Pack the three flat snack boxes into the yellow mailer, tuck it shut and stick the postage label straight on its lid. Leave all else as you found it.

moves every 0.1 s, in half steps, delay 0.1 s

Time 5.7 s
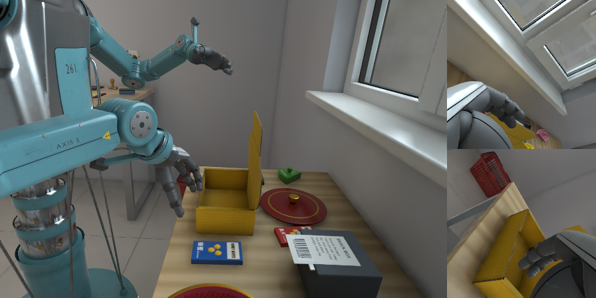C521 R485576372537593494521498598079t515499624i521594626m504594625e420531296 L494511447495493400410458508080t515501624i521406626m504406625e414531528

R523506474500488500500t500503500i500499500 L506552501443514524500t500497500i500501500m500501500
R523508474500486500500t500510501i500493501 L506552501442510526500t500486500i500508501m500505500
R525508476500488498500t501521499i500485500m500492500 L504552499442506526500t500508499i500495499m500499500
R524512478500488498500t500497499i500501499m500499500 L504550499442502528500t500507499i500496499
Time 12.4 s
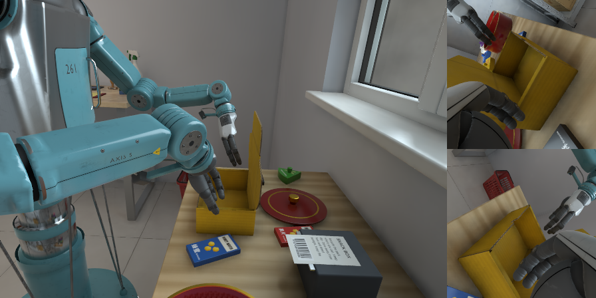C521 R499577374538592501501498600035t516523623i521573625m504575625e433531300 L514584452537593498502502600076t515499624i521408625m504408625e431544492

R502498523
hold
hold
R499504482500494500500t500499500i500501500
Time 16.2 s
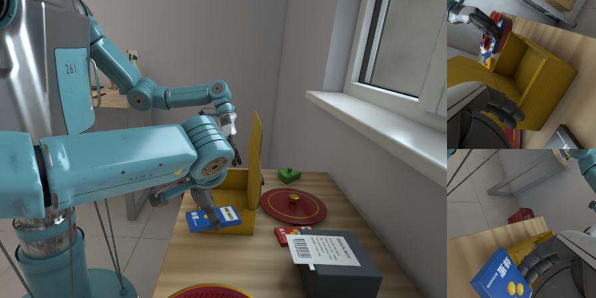C521 R497580367530595509471500596050t515515624i521580625m504581625e436527299 L514584452537593498502502600076t515499624i521408625m504408625e431544492

R513490606502526500500
R517500607500526500500
R517506605500524500500
R518508601500522500500
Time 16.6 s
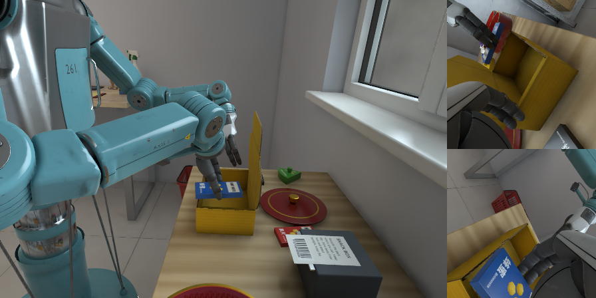C521 R500576389531595504490499599050t515515624i521580625m504581625e443535310 L514584452537593498502502600076t515499624i521408625m504408625e431544492

R515510582502516500500
R510508557502510500500
R505504527
R500502510
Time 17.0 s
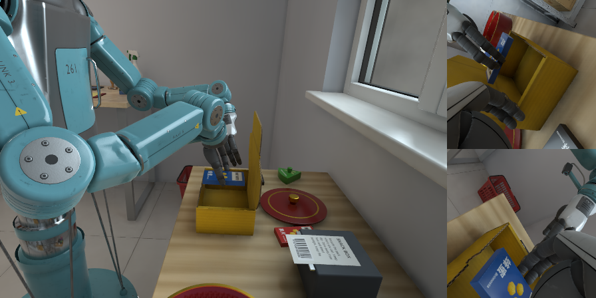C521 R503578406531595500502499600050t515515624i521580625m504581625e448541325 L514584452537593498502502600076t515499624i521408625m504408625e431544492

hold
hold
R506522499
R513546498
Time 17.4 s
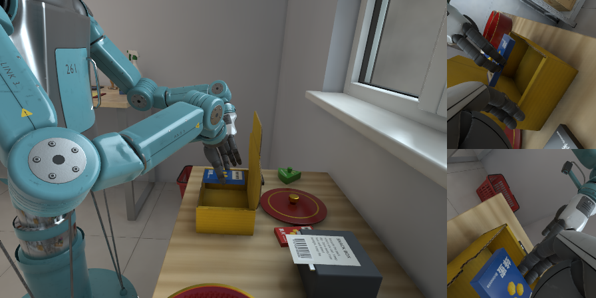C521 R503578407531595500503499600050t515515624i521580625m504581625e448541326 L514584452537593498502502600076t515499624i521408625m504408625e431544492

R510566500
R508572499
R508566499
R508552499
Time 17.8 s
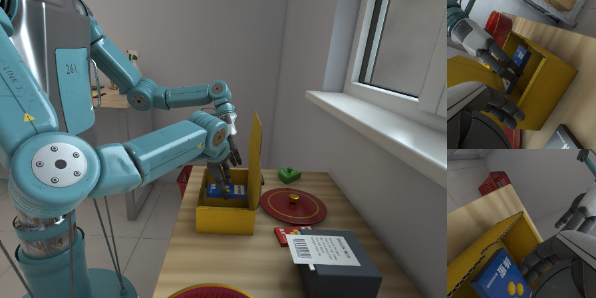C521 R505591407531595500503499600050t515515624i521580625m504581625e447544329 L514584452537593498502502600076t515499624i521408625m504408625e431544492

R506536499
R502524500
R500512500
hold
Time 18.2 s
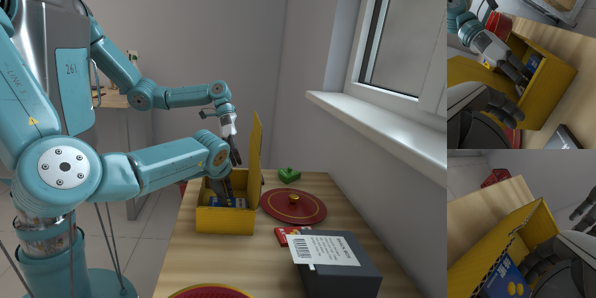C521 R507600407531595501503499600050t515515624i521580625m504581625e446545331 L514584452537593498502502600076t515499624i521408625m504408625e431544492

R500500500
hold
Rt500508499i500495500m500497500
Rt500503500i500498500m500499500
Rt500499500i500501500m500501500
Rt500499500i500501500m500501500
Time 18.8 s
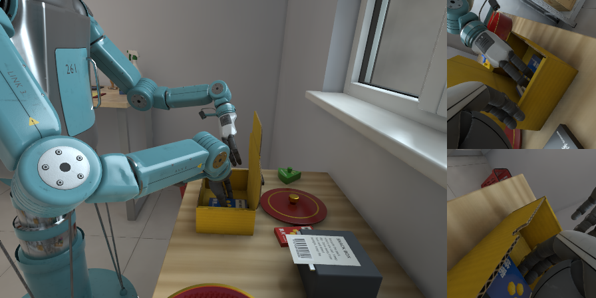C521 R507600407531595500503499600051t515515624i521581625m504581625e446545331 L514584452537593498502502600076t515499624i521408625m504408625e431544492

Rt500498500i500502500m500502500
Rt500498500i500502500m500503500
Rt500493500i500505500m500506500
Ri500505500m500504500
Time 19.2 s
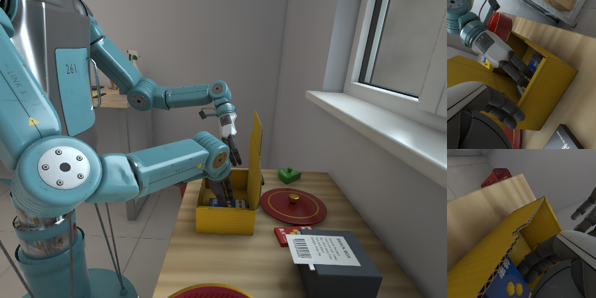C521 R507600407531595500503499600056t515512625i521583625m504583625e446545331 L514584452537593498502502600076t515499624i521408625m504408625e431544492

Ri500503500
hold
hold
hold
R500496500
